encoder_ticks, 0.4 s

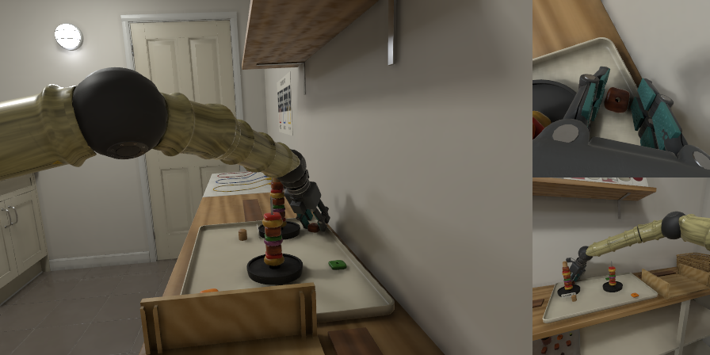R joints 103 9 60 66 -73 -34 -167, 1009 152 38, 45 41 -79, 66 -75 -1, 44. Torso joints 569. Camera 656 -751 343, 22 96 -17, 97 -24 -5
3224,2149,2735,2796,1214,1660,148,44,569

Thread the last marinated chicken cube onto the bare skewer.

3224,2149,2735,2796,1214,1659,147,32,569
